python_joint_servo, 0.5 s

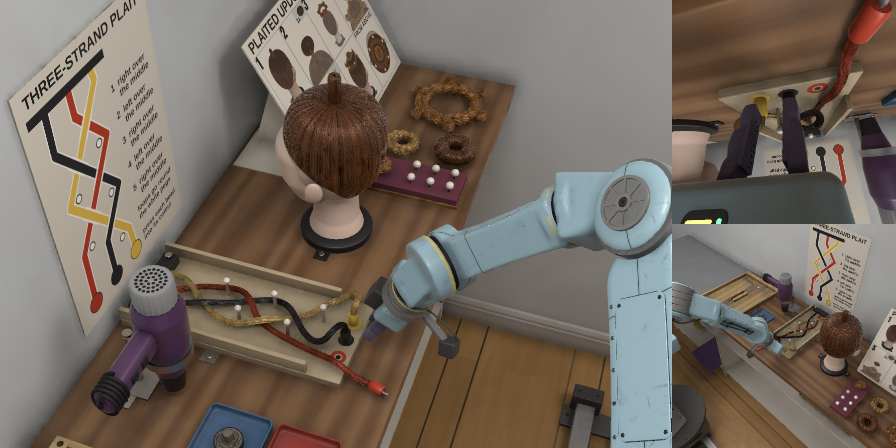R joints 81 59 41 100 -37 19 -37, 460 -427 51, 47 2 -88, -1 100 1, 23. Torso joints 507. Camera 213 360 1056, 26 -67 -69, -94 -35 -1
arm.servo_j([1.412, 1.030, 0.707, 1.747, -0.649, 0.333, -0.638])
arm.gripper.move(0.023)
torso.move(0.507)

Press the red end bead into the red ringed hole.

arm.servo_j([0.946, 0.974, 0.363, 1.520, -0.830, 1.109, -0.522])
arm.gripper.move(0.026)
